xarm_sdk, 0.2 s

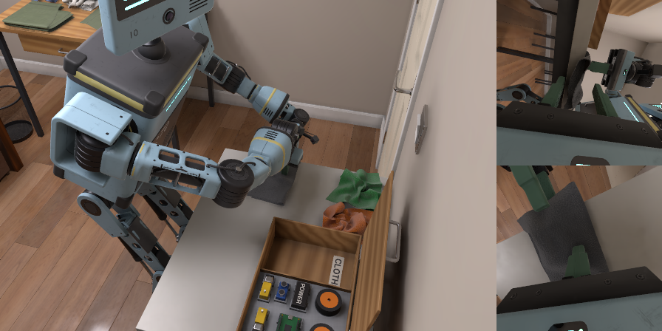R 423 166 16, 0 21 -98, 99 -16 -3, 0. L 405 259 1, 1 -100 0, -1 0 100, 53. Base. Camera 643 -932 1096, -22 69 -69, 96 29 -2
right.set_servo_cartesian([422.6, 166.0, 15.7, -178.1, -12.2, 80.1])
right.set_gripper_position(0)
left.set_servo_cartesian([404.8, 259.0, 1.2, 89.8, -0.4, 0.3])
left.set_gripper_position(411)
base.move(0.0, 0.0, 0.0)

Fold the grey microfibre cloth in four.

right.set_servo_cartesian([422.7, 165.1, 13.7, -178.0, -12.1, 80.1])
right.set_gripper_position(12)
left.set_servo_cartesian([405.1, 258.1, 1.1, 89.8, -0.4, 0.3])
left.set_gripper_position(354)
